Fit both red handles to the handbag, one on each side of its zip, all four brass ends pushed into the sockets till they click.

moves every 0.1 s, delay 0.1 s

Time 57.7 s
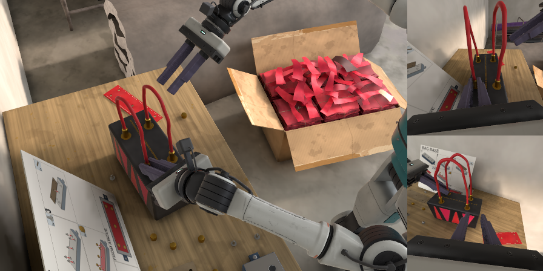C550 R478696449435557449438500578033e587653521 L470707398444555562575500566012e577679330

L500497500
hold
hold
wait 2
L500495500
hold
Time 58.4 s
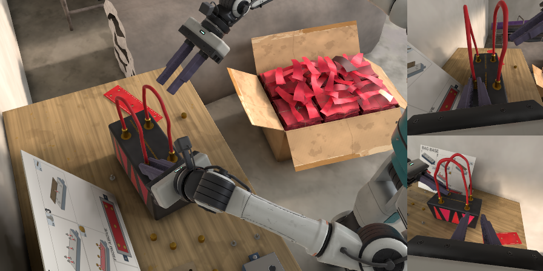C550 R478696449435557449438500578033e587653521 L470707398445556562575500566012e577678331

L500494499
hold
hold
L500495499501500501521
hold
hold
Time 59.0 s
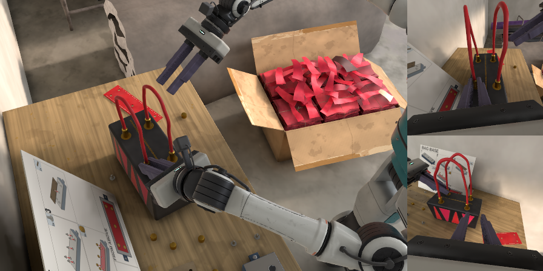C550 R478696449435557449438500578033e587653521 L470707398446556562575499566012e577677331

hold
hold
L501505500
L502501499
L505497495
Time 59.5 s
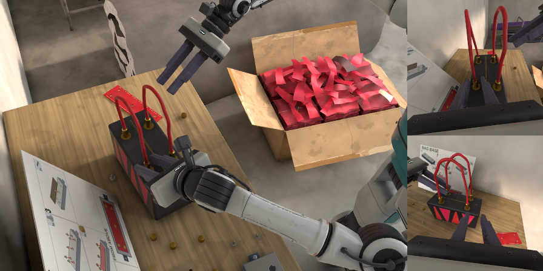C550 R478696449435557449438500578033e587653521 L470705398445555563575499566033e577677330

L510493490
L516489484
L522487477500501500500
L528489472500503499500e515513467
L531494471499504499500
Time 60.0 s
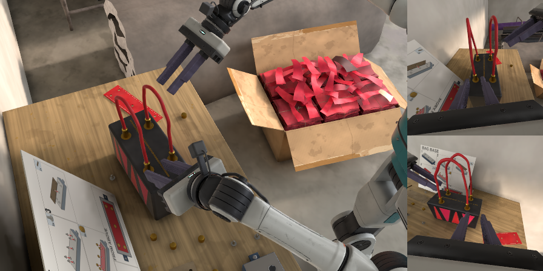C550 R478696449435557449438500578033e587653521 L478700389445556563575500566033e580681319

L530499472499504499500
L525502477500503498500
L517503484500503498500
L509501491
L504501497
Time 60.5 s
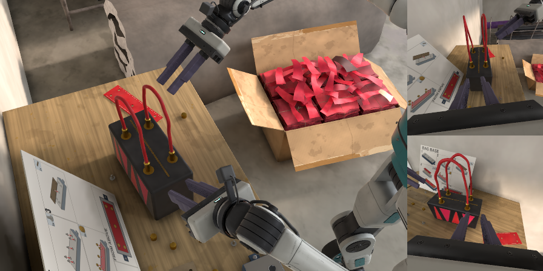C550 R478696449435557449438500578033e587653521 L490700376450557565579499562033e589686304

hold
L500500500
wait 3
L500502500
L500503500
hold
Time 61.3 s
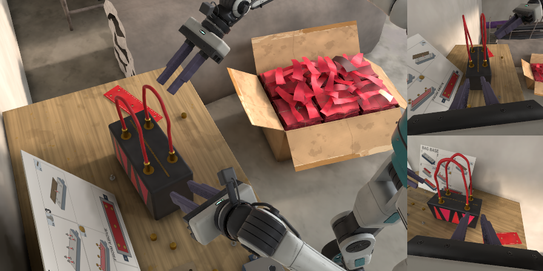C550 R478696449435557449438500578033e587653521 L491700376450557565579499562033e589687303

hold
hold
L493500507
L485499515500499500500
L476499523499497500500
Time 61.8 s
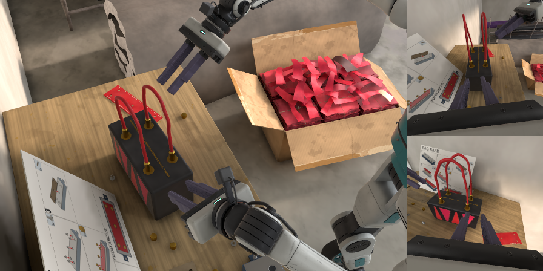C550 R479696449435557449438500578033e587653521 L489701378450557565579499562033e589687305

L471499528499496500500
L470501529499497499500
L472505527499497499500
L476510523
L482514519
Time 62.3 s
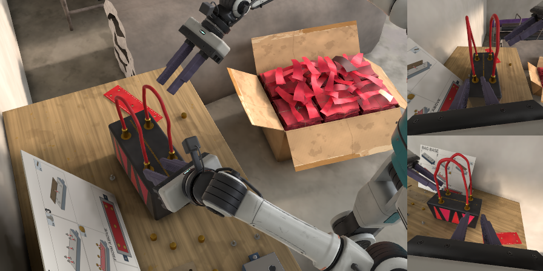C550 R478696449435557449438500578033e587653521 L474702393448559562576498565033e579678322

L487512513
L492508507
L496503503
hold
hold
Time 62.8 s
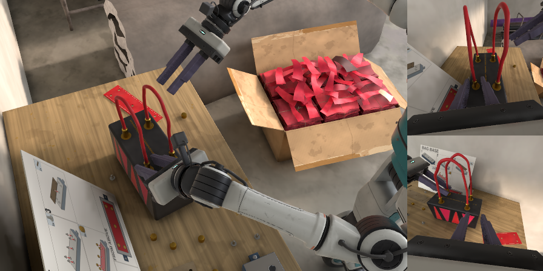C550 R478696449435557449438500578033e587653521 L470706398447559561575499566033e576675333

L500501500500500500467
hold
hold
hold
hold
hold
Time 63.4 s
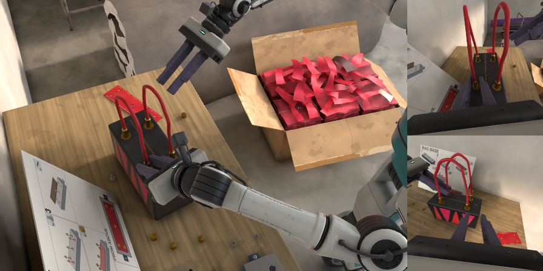C550 R478696449435557449438500578033e587653521 L470706398447559561575499566014e576675333

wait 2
L500498500
L500495500
L500490500
L500486500
L501481500
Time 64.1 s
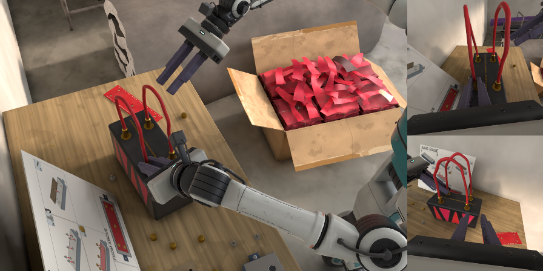C550 R478696449436557449438500578033e587653521 L469706398448560561575499566012e576674333

L502477500501500503500
L503482500
L502494500500500501500
hold
hold
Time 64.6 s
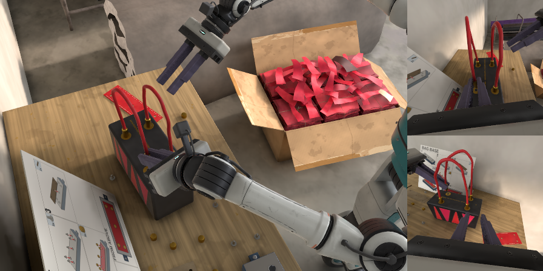C550 R478696449435557449438500578033e587653521 L470699398446558561575500566012e576673331

L500499500
hold
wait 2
L500501500501500501500
L499503500502500501500
L499506499502500502500
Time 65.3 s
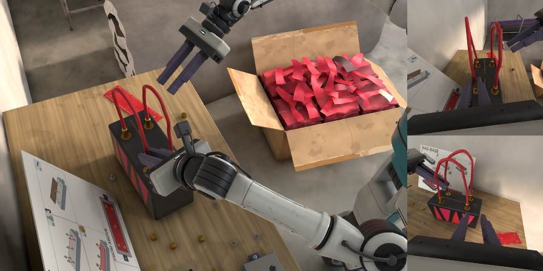C550 R478696449435557449438500578033e587653521 L470699398446557562575500566012e576674330

L499506499503500502500
L499505498503499502500
L499504499
L500504500
L500505501
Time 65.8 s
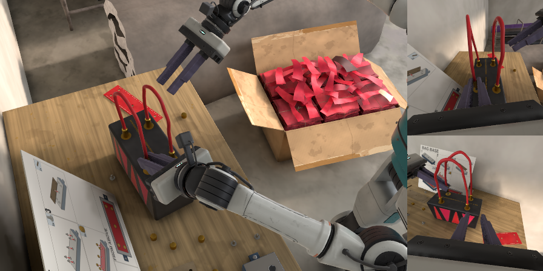C550 R478696449435557449438500578033e587653521 L470702398444554563575500566012e577677329

L500506501
L500507500
L500509500
L500511500
L500515500
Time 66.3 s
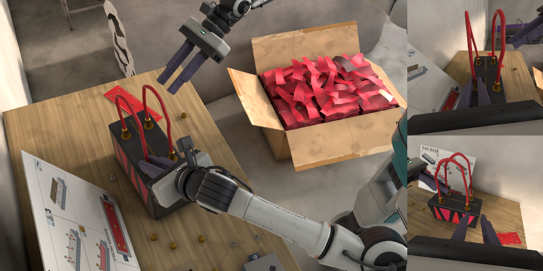C550 R479696449435557449438500578033e587653521 L470705398444553563575500566012e577679330

L500517500
L500518500
L499519500
hold
hold
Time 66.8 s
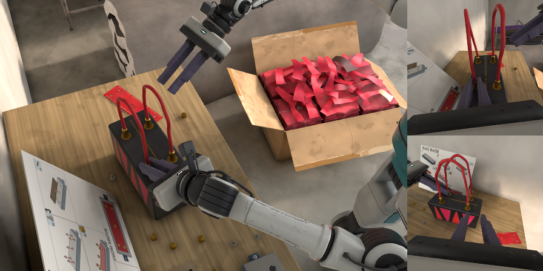C550 R479695449435557449438500578033e587653521 L470707398443552564575500566012e578680330

L500510500
L500505500
L500501500
L500497500
hold
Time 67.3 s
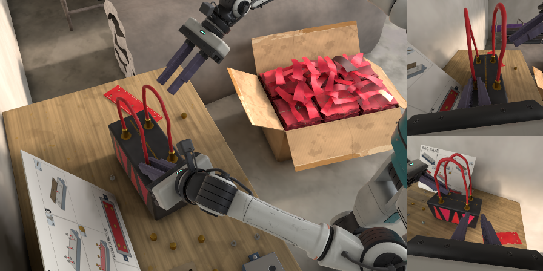C550 R478696449435557449438500578033e587653521 L470707398444553563575500566012e578680330

hold
L500496500
hold
L500496500500500501521
hold
hold
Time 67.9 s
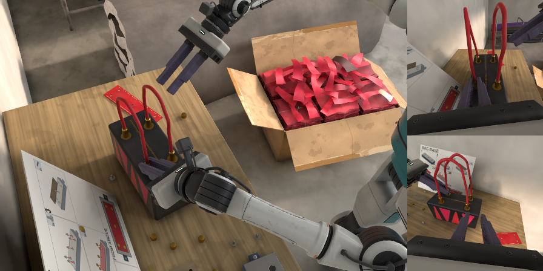C550 R478696449435557449438500578033e587653521 L470707398444554563575500566012e577679330

hold
hold
hold
hold
hold
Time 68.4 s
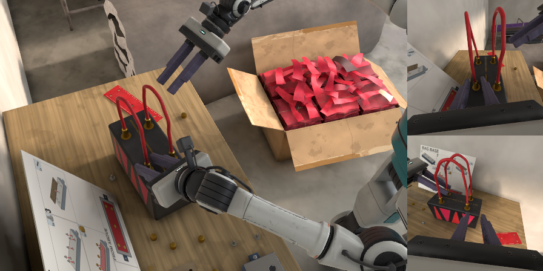C550 R478696449435557449438500578033e587653521 L470705398444554563575500566033e577679330

hold
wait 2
L500501500
L500502500
hold
hold
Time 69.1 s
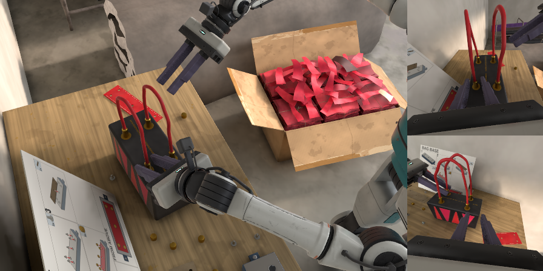C550 R478696449435557449438500578033e587653521 L470706398444554563575500566033e578679330

hold
L503497497
L507494493
L512490487e507509483
L517487481500501500500
L523486475
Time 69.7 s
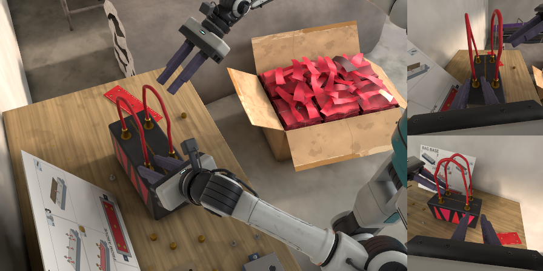C550 R478696449435557449438500578033e587653521 L473704395444554563575501566033e579681325

L528487470500502499500
L532490466500503499500
L534493465500503499500
L532495467499504499500
L527496472
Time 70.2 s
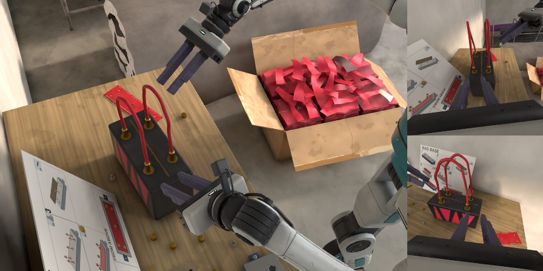C550 R478696449435557449438500578033e587653521 L488697378446554564577501564033e588687305

L519498480500503499500
L512499488
L505499495
hold
hold
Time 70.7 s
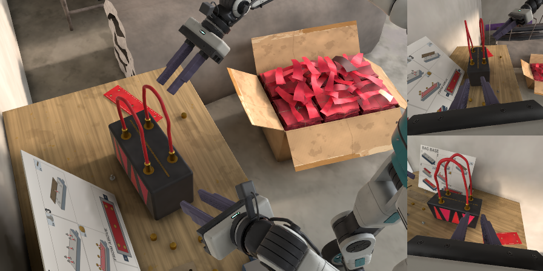C550 R478696449435557449438500578033e587653521 L497696368449555566579500561033e595688296

hold
hold
L500499500
hold
hold
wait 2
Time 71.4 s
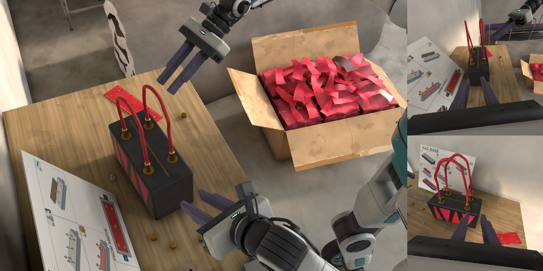C550 R478696449435557449438500578033e587653521 L496696368449555566579500561033e595687296

hold
hold
hold
hold
hold
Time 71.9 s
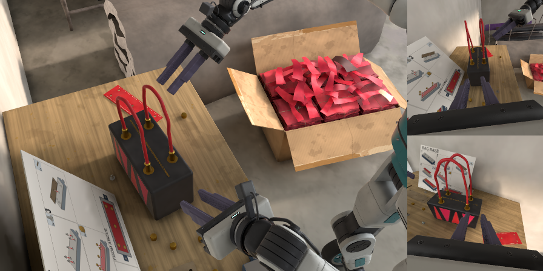C550 R478696449435557449438500578033e587653521 L496696368449555566579500561033e595687296

done
